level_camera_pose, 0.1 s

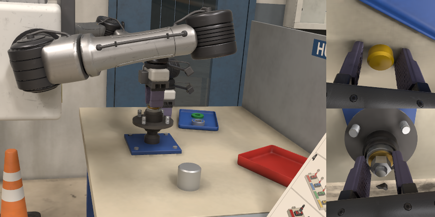R -7 330 1219, 0 100 0, 34 0 -94, 34. L 30 458 1504, 0 100 0, 23 0 -97, 48. Base. Camera 471, 2 28 96, 100 -6 0
R498582555500600500534500406034 L508614626500600500523500403048 B500500500

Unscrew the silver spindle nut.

R498582555500600500484500401034 L507614626
